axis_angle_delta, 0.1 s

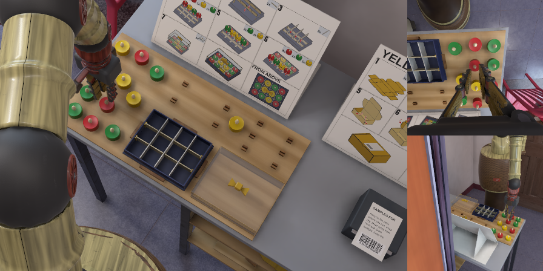R 565 123 74, 0 0 -100, 34 94 0, 20. Camera 2 -177 1347, 37 3 -93, 20 -98 5

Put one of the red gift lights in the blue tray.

position: -0.1 0.0 -0.3
